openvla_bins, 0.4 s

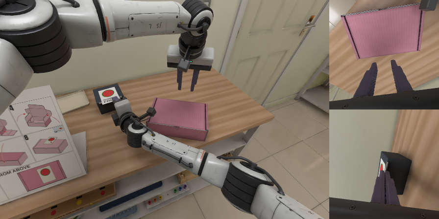R -212 -40 634, -50 -45 74, 10 82 57, 0. L 81 -87 556, 5 46 89, -98 -12 12, 36. Base. Head 6 45. Camera 500, 0 -71 -70

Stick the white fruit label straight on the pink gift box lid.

146 116 92 129 133 134 0 128 128 128 128 128 128 71 128 128 128 128 128
